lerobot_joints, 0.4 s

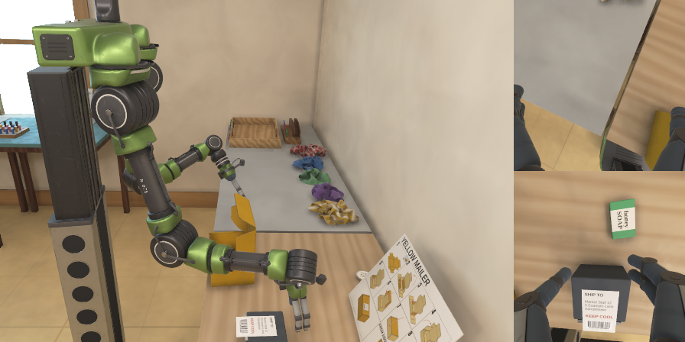R joints 28 11 86 42 -108 70, 507 -356 938, 11 3 -99, -2 -100 -3, 81, tips 0 -50 146, 12 48 147, -12 49 146. L joints 32 -11 117 43 -96 64, 453 346 997, 46 15 -88, 15 -98 -9, 126, tips 0 103 127, 12 -100 130, -12 -103 128. Torso joints 775. Base. Camera 199 -1169 1739, 20 90 -39, 98 -20 3
{"right_j1.pos": 27.9, "right_j2.pos": 10.7, "right_j3.pos": 86.2, "right_j4.pos": 41.6, "right_j5.pos": -108.1, "right_j6.pos": 70.4, "right_grip.pos": 65, "right_thumb_x.pos": 0.0, "right_thumb_y.pos": -49.7, "right_thumb_z.pos": 145.6, "right_index_x.pos": 11.5, "right_index_y.pos": 48.3, "right_index_z.pos": 146.9, "right_middle_x.pos": -11.5, "right_middle_y.pos": 49.1, "right_middle_z.pos": 146.5, "left_j1.pos": 32.2, "left_j2.pos": -11.0, "left_j3.pos": 117.0, "left_j4.pos": 43.0, "left_j5.pos": -96.0, "left_j6.pos": 63.6, "left_grip.pos": 100, "left_thumb_x.pos": 0.0, "left_thumb_y.pos": 102.7, "left_thumb_z.pos": 126.9, "left_index_x.pos": 11.5, "left_index_y.pos": -100.3, "left_index_z.pos": 129.9, "left_middle_x.pos": -11.5, "left_middle_y.pos": -102.5, "left_middle_z.pos": 128.4, "t1.pos": 775.3, "forward.pos": 0.0, "left.pos": 0.0, "turn_left.pos": 0.0}

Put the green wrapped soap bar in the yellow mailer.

{"right_j1.pos": 30.8, "right_j2.pos": 21.3, "right_j3.pos": 68.1, "right_j4.pos": 38.4, "right_j5.pos": -103.6, "right_j6.pos": 60.4, "right_grip.pos": 65, "right_thumb_x.pos": 0.0, "right_thumb_y.pos": -49.5, "right_thumb_z.pos": 145.3, "right_index_x.pos": 11.5, "right_index_y.pos": 48.3, "right_index_z.pos": 146.8, "right_middle_x.pos": -11.5, "right_middle_y.pos": 49.7, "right_middle_z.pos": 147.0, "left_j1.pos": 32.3, "left_j2.pos": -11.1, "left_j3.pos": 117.1, "left_j4.pos": 43.0, "left_j5.pos": -96.0, "left_j6.pos": 63.5, "left_grip.pos": 100, "left_thumb_x.pos": 0.0, "left_thumb_y.pos": 102.4, "left_thumb_z.pos": 126.3, "left_index_x.pos": 11.5, "left_index_y.pos": -102.9, "left_index_z.pos": 128.5, "left_middle_x.pos": -11.5, "left_middle_y.pos": -102.2, "left_middle_z.pos": 127.8, "t1.pos": 775.3, "forward.pos": 0.1, "left.pos": 0.0, "turn_left.pos": 0.0}
